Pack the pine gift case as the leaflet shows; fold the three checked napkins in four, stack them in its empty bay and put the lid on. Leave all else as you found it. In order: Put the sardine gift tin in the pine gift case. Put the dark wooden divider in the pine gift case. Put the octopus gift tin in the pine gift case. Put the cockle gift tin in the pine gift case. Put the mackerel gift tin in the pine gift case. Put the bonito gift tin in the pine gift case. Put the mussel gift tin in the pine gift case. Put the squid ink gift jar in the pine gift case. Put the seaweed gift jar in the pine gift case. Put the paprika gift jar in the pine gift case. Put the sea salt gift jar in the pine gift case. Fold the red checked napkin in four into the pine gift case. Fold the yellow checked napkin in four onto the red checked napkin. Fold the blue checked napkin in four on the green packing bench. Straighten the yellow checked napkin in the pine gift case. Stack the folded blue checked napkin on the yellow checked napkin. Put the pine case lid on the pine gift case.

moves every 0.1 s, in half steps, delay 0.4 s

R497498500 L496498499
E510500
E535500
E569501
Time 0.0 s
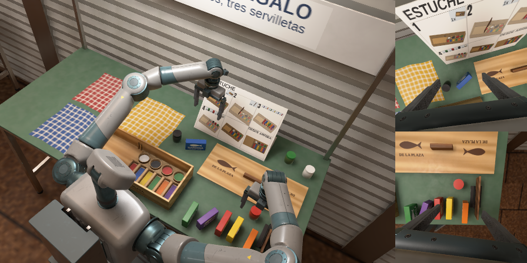C550 R581807397500600500580500440128e567717316 L532795527500600500580500440128e450742506

E599501
E614501
E609501
E585501
hold
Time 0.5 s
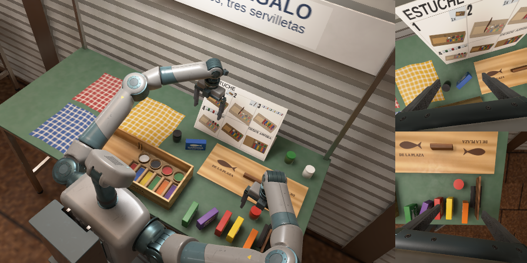C550 R581807397500600500580500440128e567717316 L532795527500600500580500440128e450742506

hold
hold
hold
hold
hold
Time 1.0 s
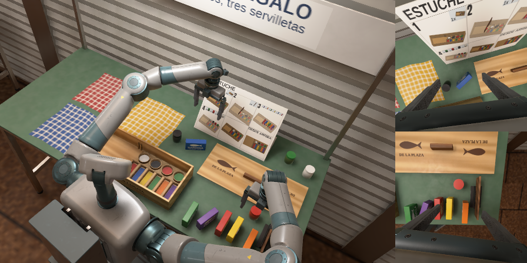C550 R581807397500600500580500440128e567717316 L532795527500600500580500440128e450742506

hold
L496502499500504500460
L493506495500506500460
L491514491500514500460
L488520488500520500467
L485528482500528498500
L483534478500534498500
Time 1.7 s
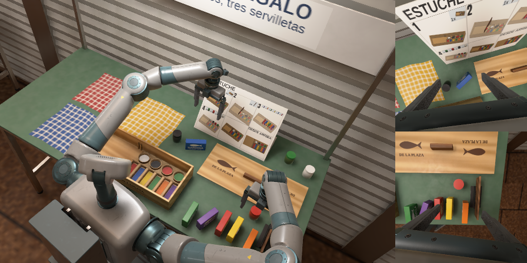C550 R581807397500600500580500440128e567717316 L532795527500600500579500439110e450742506

L480540474500538498500
L480542473500542500500
L480544473500542500500
L480544473500544500500e482520519
L478544473498542500500e482518517
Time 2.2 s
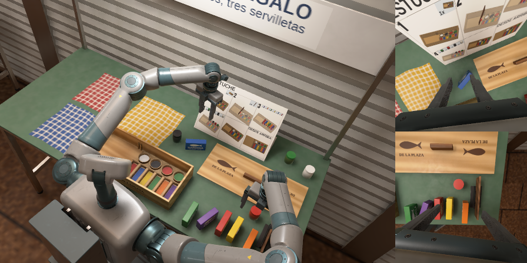C550 R581807397500600500580500440128e567717316 L530799524500600500570500428055e446744509

L478544473498542500500
L478546473498542500500
L480544474500544500500
L480544474500542500500
L480540474500540500500
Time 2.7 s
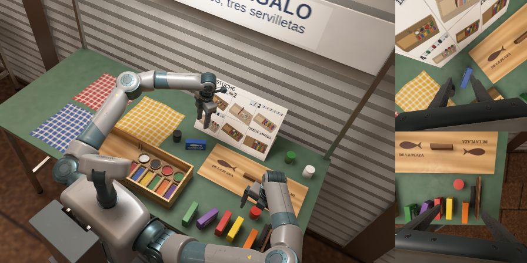C550 R581807397500600500580500440128e567717316 L527809518500600500545500411055e441747514

L483536476500534500500
L485530480500530500500
L488522486500522500500
L491516491500516500500
hold
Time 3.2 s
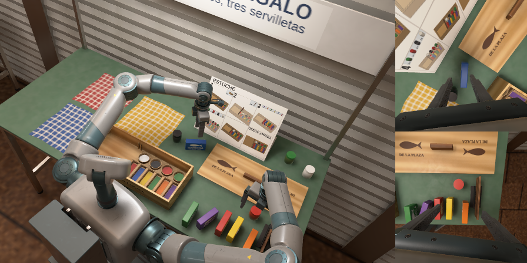C550 R581807397500600500580500440128e567717316 L523818513500600500517500401055e438752517

L495502497
hold
hold
hold
hold
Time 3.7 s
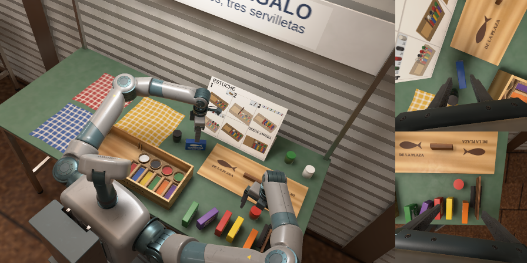C550 R581807397500600500580500440128e567717316 L521823510500600500501500400055e436755519

hold
L496496501
L494496501
hold
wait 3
L498506498
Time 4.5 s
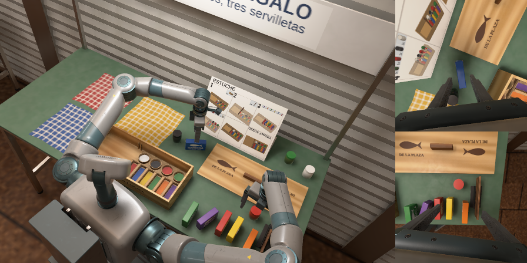C550 R581807397500600500580500440128e567717316 L521823510500600500500500400055e436755519

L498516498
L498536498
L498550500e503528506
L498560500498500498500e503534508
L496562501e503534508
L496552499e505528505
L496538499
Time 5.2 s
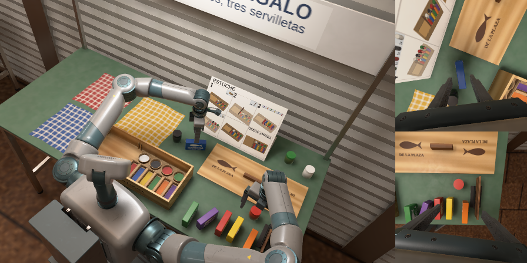C550 R581807397500600500580500440128e567717316 L521825510500600500500500400055e436757519

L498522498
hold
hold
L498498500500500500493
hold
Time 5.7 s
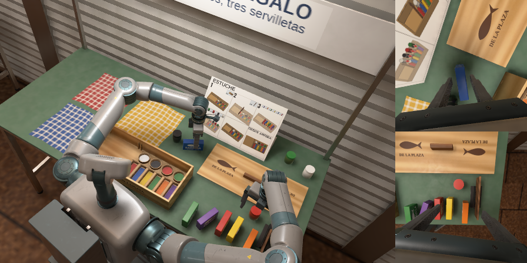C550 R581807398500600500580500440128e567717316 L521836510500600499500499400055e436762521

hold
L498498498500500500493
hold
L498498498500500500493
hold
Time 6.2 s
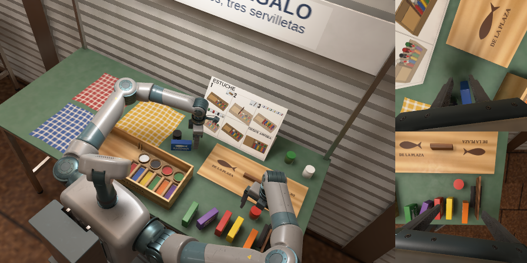C550 R581807397500600500580500440128e567717316 L521838510500600499500499400048e436763521

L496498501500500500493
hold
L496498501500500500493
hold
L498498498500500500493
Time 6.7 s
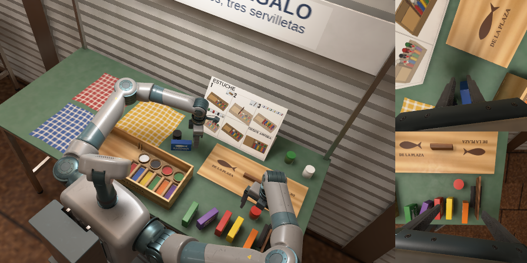C550 R581807397500600500580500440128e567717316 L521838510500600499500499400034e436763521

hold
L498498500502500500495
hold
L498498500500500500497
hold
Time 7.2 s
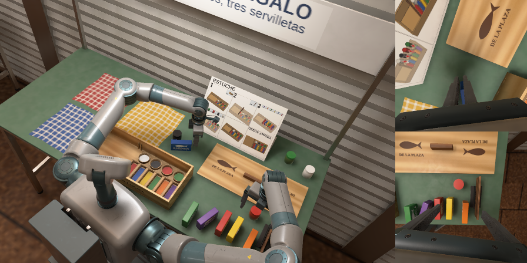C550 R581807397500600500580500440128e567717316 L521838510500600499500499400013e436763521

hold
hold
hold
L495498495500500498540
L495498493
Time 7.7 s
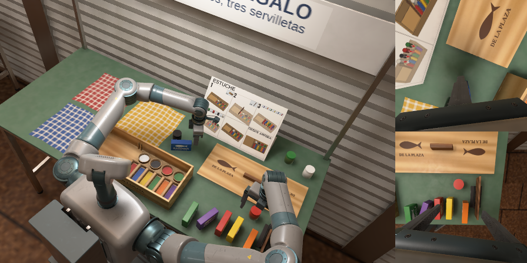C550 R581807397500600500580500440128e567717316 L521838510500600500500500400000e437763521

L495498491
L495498491500498500500
L489498491
L481498495
L467498498
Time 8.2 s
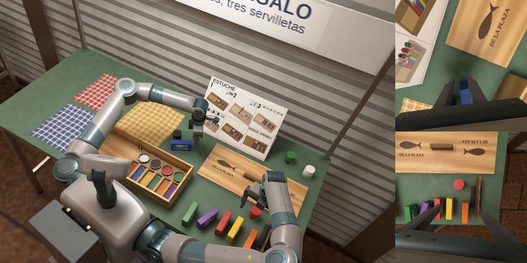C550 R581807397500600500580500440128e567717316 L521838510500600499500499400040e436763521

L454498500
L443498500
L437498499
L437498499500500500500
L441498498
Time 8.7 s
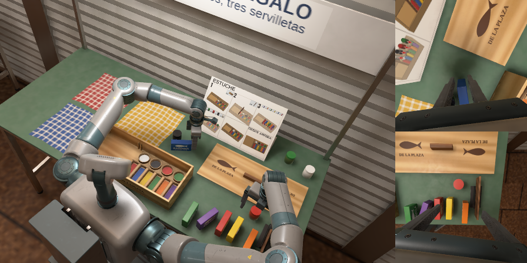C550 R581807397500600500580500440128e567717316 L518838508500600500501500400040e434763522

L451498499
L464498499e473494506
hold
hold
hold
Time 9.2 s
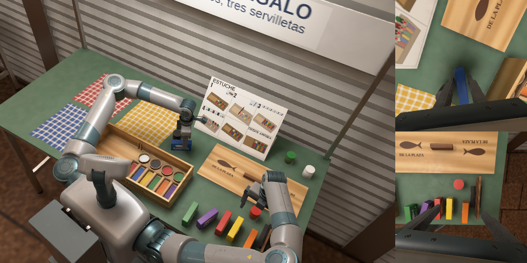C550 R580807397500600500580500440128e568717316 L506838508501600500501500400040e423762525

L496498501
hold
hold
L498498498500500500493
hold
hold
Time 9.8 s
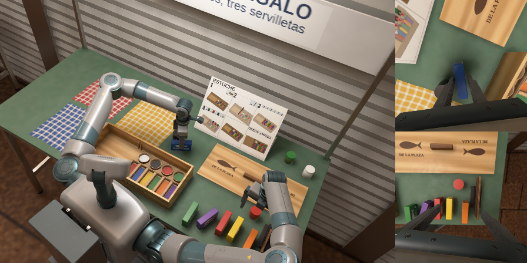C550 R581807397500600500580500440128e567718316 L502838508500600500501500400040e419761526

L498500500500500500493
hold
L498500500500500500493
hold
hold
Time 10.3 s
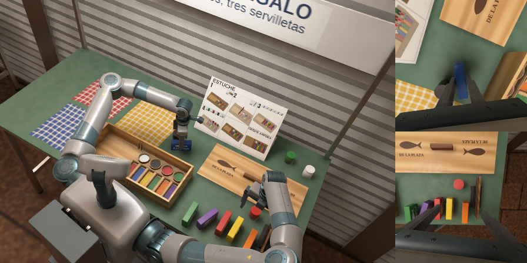C550 R581807397500600500580500440128e567718316 L502838508500600500501500400033e419761526

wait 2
L496490501
L496480501
L498458500
L498438498
L498416498
L494400499
L485390506e486444488
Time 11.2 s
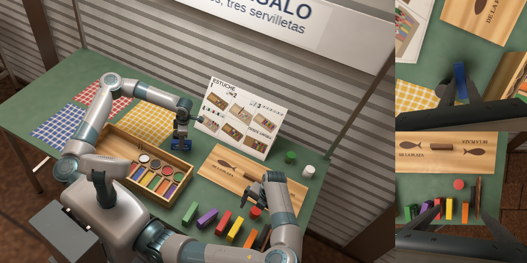C550 R581807398500600500580500440128e567718316 L502837508500600499501499400027e419761526

L471392512500496500500e470444490
L445414524500484500500e445456498
L420440535500474500500e422474505
L399468544500466500500e403492512
L392484549500464500500e394500511
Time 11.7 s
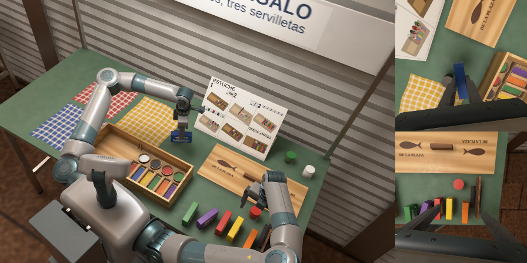C550 R581807397500600500580500440128e567718316 L501819509500600500501500400027e418753524

L388494550500464500500e392506509
L388496550500464500500e392510505
L388496550500464502500e393516503
R498498498 L388496550500464502500e395518499
L388498550500466502500e398518494
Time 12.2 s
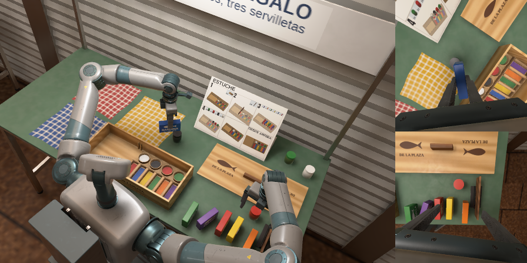C550 R580807398500600500580500440128e567718316 L485809516501600500521500402027e402747525

L388498552500466500500e397516488
L388498550500466500500
L388496550500464500500
L388496550500464502500
L390496550500464502500
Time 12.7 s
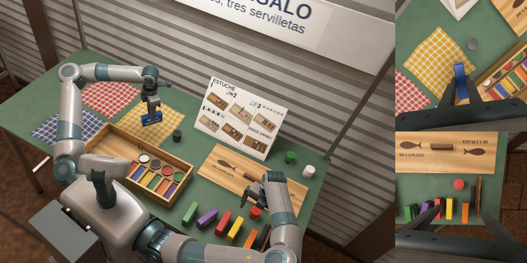C550 R580807397500600500580500440128e567718316 L462809527500600500545500411027e379750525

L392496549500466502500
L396496547500468500500e424522474
L407498541500470500500
L422498533500476500500
L443498524500482502500
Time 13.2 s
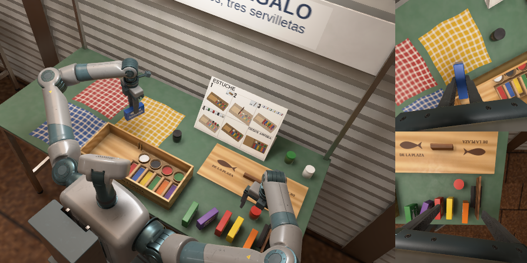C550 R580807398500600500580500440128e567718316 L439809537500600500566500425027e358755521

L460496516500488502500
L477496509
hold
hold
hold
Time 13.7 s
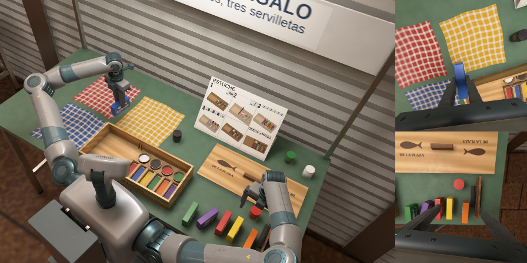C550 R580807398500600500580500440128e568718316 L422809545501600500578499438027e344760516

hold
hold
hold
L501498496
L503498495
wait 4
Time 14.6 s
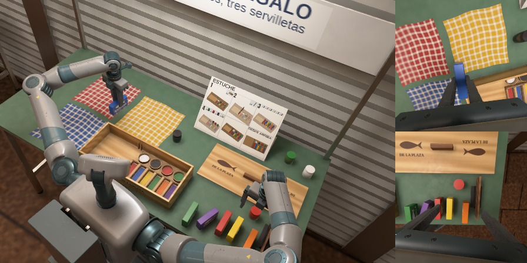C550 R580807398500600500580500440128e568718316 L420809546500600500579500439027e343760515

R505504495500498500460
R515510492500496500460
R529524488500494500460
R544534484500492500460
R560546480500490500461
R569552476502486498500
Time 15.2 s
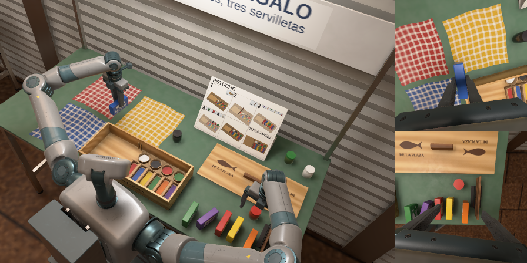C550 R580807398500600500580500440119e568718316 L421809545500600500579500439027e343760515

R569554476502486498500
R561548477502488498500
R548536483500490498500
R533526487
R517514492
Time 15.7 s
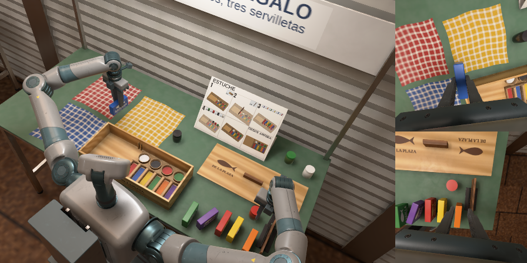C550 R588813395499600500583500444040e572724314 L421809545500600500579500439027e343760515

hold
hold
R500498498
hold
hold
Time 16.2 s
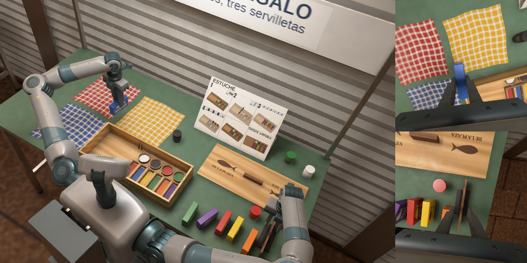C550 R599822392500600500587500451040e576731313 L421809545500600500579500439027e343760515

hold
hold
R497496496
hold
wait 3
R500506498
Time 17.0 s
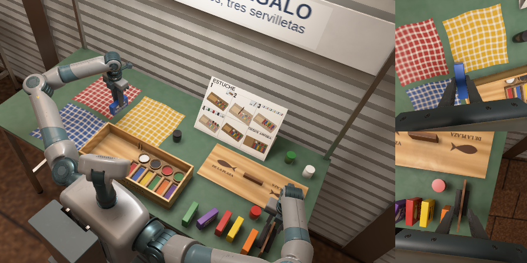C550 R600822392500600500587500451040e576731313 L421809545500600500579500439027e343760515

R500518498
R500536498
R500550498
R500560498
R500560498
R498552498
R498538498500498502500
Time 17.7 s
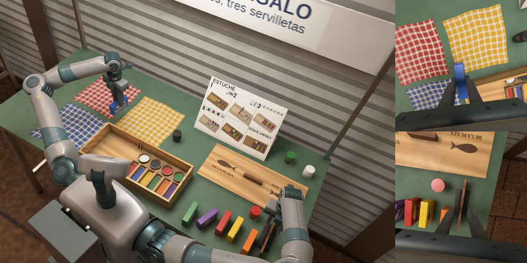C550 R600824392500600500587500451040e577732313 L421809545500600500579500439027e343760515

hold
hold
hold
hold
R500500498502500498492
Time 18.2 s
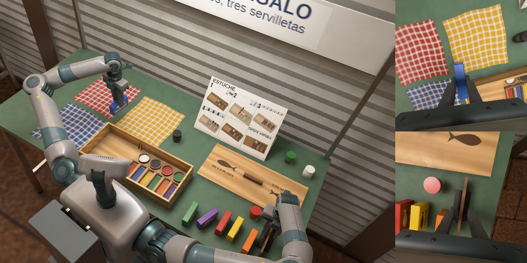C550 R600836392500600500587500451040e580736315 L421809545500600500579500439027e343760515

hold
hold
R498498498500500500492
hold
R498498498500500500492
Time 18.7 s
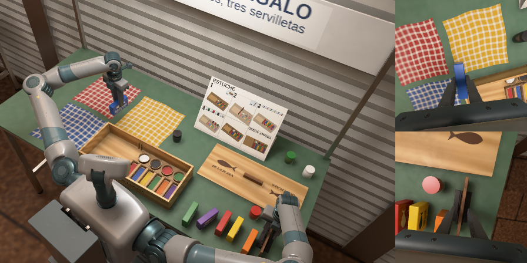C550 R600837392500600500587500451032e580737315 L421809545500600500579500439027e343760515

hold
R499498496500500500493
hold
R500498498500500500497
hold
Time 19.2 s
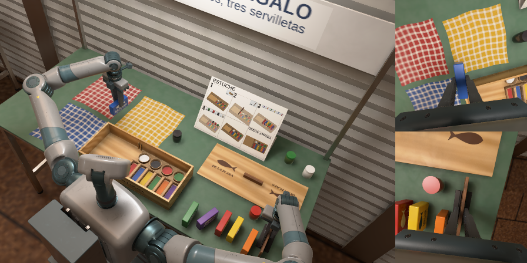C550 R600837392500600500587500451016e580737315 L421809545500600500579500439027e343760515

hold
hold
R498498498500500500497
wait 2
R500490498
R500482498
R500472498
R498466498
R498460498
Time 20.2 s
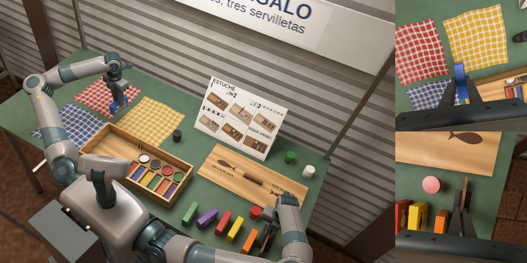C550 R600837392500600500587500451007e580737315 L421809545500600500579500439027e343760515

R498458498
R500454498
R498448498
R500438498
R500428498
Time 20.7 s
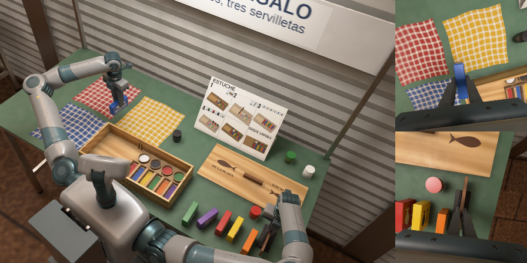C550 R600832392500600500587500451007e579736314 L421809545500600500579500439027e343760515

R498426498
R498432498
R498448498
R500462498
hold
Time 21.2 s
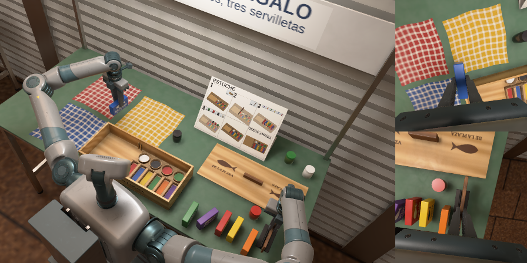C550 R600821391500600500587500451007e576732312 L421809545500600500579500439027e343760515

hold
hold
hold
B496500504
B483500514
